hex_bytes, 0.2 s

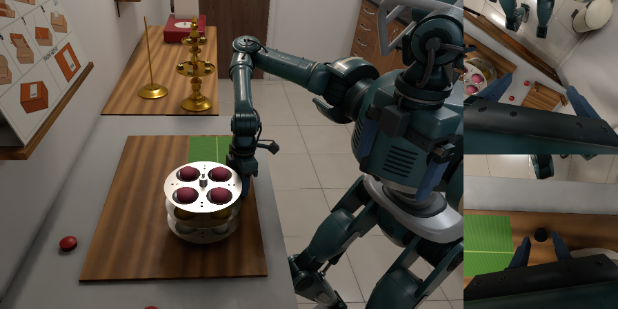R 48 673 787, 1 100 0, 31 0 -95, 42. L 264 338 444, 0 100 0, 44 0 -90, 110. Base. Camera 729, 2 58 81, 100 -3 0

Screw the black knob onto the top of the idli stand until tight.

7F58068778008008009E5800800800800800800000800800800
